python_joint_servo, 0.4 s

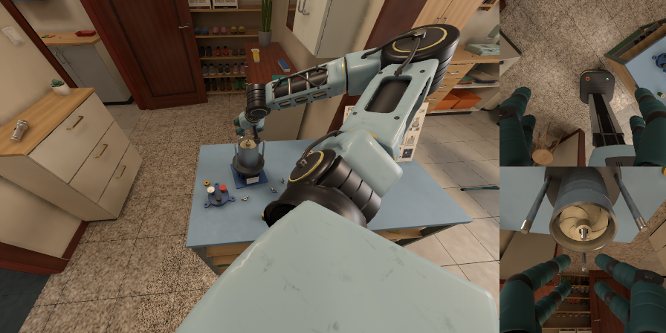R joints 31 115 -49 126 62 -53 -11, 403 -520 275, 41 -37 -83, 67 74 0, 26, tips 18 -21 131, 19 22 131, -19 22 131, -19 -22 131. L joints 153 30 -128 82 -39 101 -51, 440 182 560, 0 0 -100, 0 -100 0, 112, tips 19 66 131, 19 -66 131, -19 -66 131, -19 66 131. Torso joints 799. Base. Head -57 50. Camera 95 -65 695, 35 -54 -77, -83 -55 0
right.servo_j([0.541, 2.015, -0.857, 2.201, 1.091, -0.919, -0.190])
right.gripper.move(0.026)
right.move_thumb(0.018, -0.021, 0.131)
right.move_index(0.019, 0.022, 0.131)
right.move_middle(-0.019, 0.022, 0.131)
right.move_ring(-0.019, -0.022, 0.131)
left.servo_j([2.678, 0.519, -2.226, 1.430, -0.689, 1.759, -0.897])
left.gripper.move(0.112)
left.move_thumb(0.019, 0.066, 0.131)
left.move_index(0.019, -0.066, 0.131)
left.move_middle(-0.019, -0.066, 0.131)
left.move_ring(-0.019, 0.066, 0.131)
torso.move(0.799)
base.move(0.000, 0.000, 0.000)
head.move(-0.988, 0.870)

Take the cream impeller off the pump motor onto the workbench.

right.servo_j([0.489, 1.931, -0.925, 2.175, 0.928, -0.885, -0.084])
right.move_index(0.019, 0.021, 0.132)
right.move_middle(-0.019, 0.021, 0.131)
left.servo_j([2.679, 0.520, -2.226, 1.431, -0.689, 1.759, -0.897])
